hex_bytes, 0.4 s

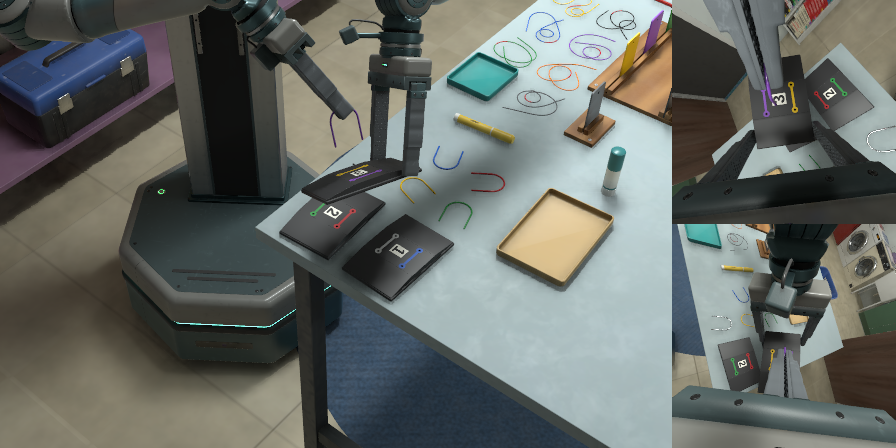R 0 913 1149, 63 76 -19, 35 -49 -80, 2. L 81 1007 1132, -5 83 -55, -39 49 78, 104. Camera 1159, -1 71 70, 100 1 0

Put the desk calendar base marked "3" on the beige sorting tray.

7CB8588C17E68017ECFFF8348377BF81081184A43A
